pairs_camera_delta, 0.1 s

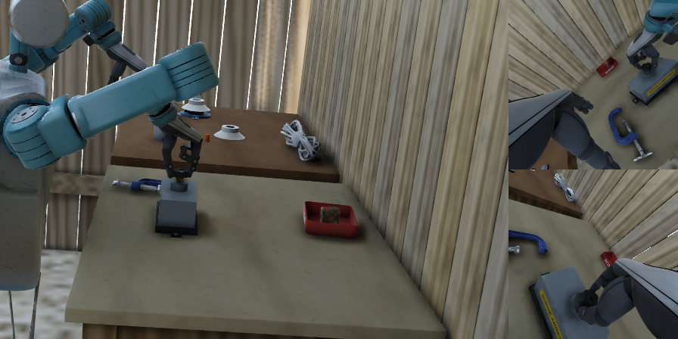R -166 5 1929, -10 96 25, 88 -3 48, 18, tips 15 23 124, 15 66 125, 7 45 62. L -306 -175 2098, -11 96 26, -99 -8 -11, 96, tips 15 13 123, 21 -105 124, 4 -106 126. Camera 1511, 11 -96 -25

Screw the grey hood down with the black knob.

R: position x=+0 y=+1 z=+0 rotation rx=-2.8 ry=+25.4 rz=+6.8 grip=-15 thumb thumb_x=+1 thumb_y=+11 thumb_z=-2 index index_x=+1 index_y=-11 index_z=-2 middle middle_x=+0 middle_y=+0 middle_z=+0 | L: position x=+0 y=+0 z=+1 rotation rx=-0.1 ry=+0.0 rz=+0.0 thumb thumb_x=+0 thumb_y=+0 thumb_z=+0 index index_x=+0 index_y=+0 index_z=+0 middle middle_x=+0 middle_y=+0 middle_z=+0
